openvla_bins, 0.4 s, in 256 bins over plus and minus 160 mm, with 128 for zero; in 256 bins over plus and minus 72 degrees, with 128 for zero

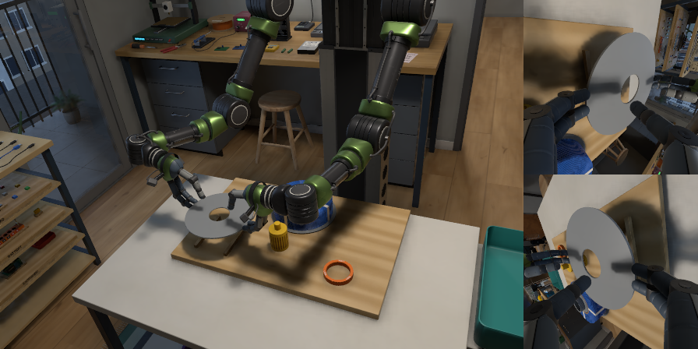R -194 70 1269, 63 77 5, -51 37 77, 52, tips 0 -34 145, 12 35 147, -12 35 147. L -59 112 1181, -47 43 77, -67 -74 0, 52, tips 0 34 145, 12 -35 147, -12 -35 147. Base. Camera 1681, -12 -82 -56

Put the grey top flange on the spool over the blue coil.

175 110 130 128 124 124 74 128 128 128 128 127 128 128 127 128 180 106 134 128 123 125 72 128 128 128 128 128 128 128 130 128 128 128 128
